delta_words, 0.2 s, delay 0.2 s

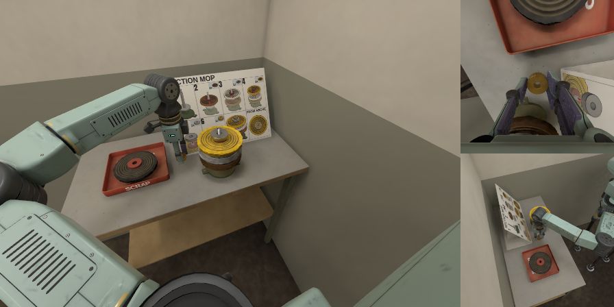R -181 430 452, 0 100 0, -16 0 99, 35. Camera 1314, 0 68 73, 100 0 0

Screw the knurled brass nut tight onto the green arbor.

R up 22 tipaway 0 close 10
